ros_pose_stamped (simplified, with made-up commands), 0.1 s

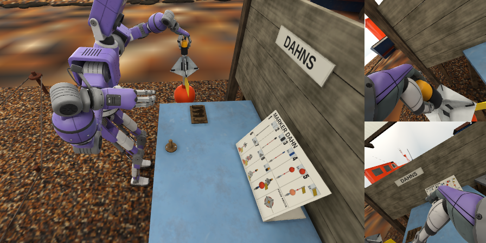R 263 -402 1290, 27 84 -47, 95 -31 0, 96, tips 15 -12 123, 21 106 124, 4 106 125, -13 107 122. L 459 354 1131, 0 0 -100, -93 -38 0, 41, tips 15 -17 124, 24 -74 125, 6 -73 125, -10 -44 56. Base. Camera 408 -927 1658, 1 71 -71, 100 -3 -2
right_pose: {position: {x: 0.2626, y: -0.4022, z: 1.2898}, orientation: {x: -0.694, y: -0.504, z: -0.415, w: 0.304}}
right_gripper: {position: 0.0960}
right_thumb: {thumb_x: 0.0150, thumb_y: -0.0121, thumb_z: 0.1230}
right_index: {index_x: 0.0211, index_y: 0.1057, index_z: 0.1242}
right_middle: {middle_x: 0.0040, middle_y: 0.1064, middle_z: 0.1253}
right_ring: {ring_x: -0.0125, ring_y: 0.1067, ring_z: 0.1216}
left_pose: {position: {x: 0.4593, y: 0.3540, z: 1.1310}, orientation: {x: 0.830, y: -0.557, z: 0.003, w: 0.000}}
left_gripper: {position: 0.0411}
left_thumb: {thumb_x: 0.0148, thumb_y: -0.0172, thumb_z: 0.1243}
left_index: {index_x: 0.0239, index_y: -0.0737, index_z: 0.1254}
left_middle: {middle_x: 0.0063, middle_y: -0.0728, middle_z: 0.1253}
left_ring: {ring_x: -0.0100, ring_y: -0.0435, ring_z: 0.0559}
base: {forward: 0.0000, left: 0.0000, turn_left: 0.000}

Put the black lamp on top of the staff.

right_pose: {position: {x: 0.2623, y: -0.4021, z: 1.2900}, orientation: {x: -0.694, y: -0.504, z: -0.415, w: 0.304}}
right_thumb: {thumb_x: 0.0149, thumb_y: -0.0120, thumb_z: 0.1231}
right_index: {index_x: 0.0211, index_y: 0.1056, index_z: 0.1243}
right_ring: {ring_x: -0.0126, ring_y: 0.1067, ring_z: 0.1216}
left_pose: {position: {x: 0.4594, y: 0.3540, z: 1.1257}, orientation: {x: 0.830, y: -0.557, z: 0.003, w: 0.000}}
left_gripper: {position: 0.0263}
left_thumb: {thumb_x: 0.0196, thumb_y: -0.0573, thumb_z: 0.1112}
left_index: {index_x: 0.0213, index_y: -0.0510, index_z: 0.1185}
left_middle: {middle_x: 0.0055, middle_y: -0.0543, middle_z: 0.1185}
left_ring: {ring_x: -0.0099, ring_y: -0.0436, ring_z: 0.0560}
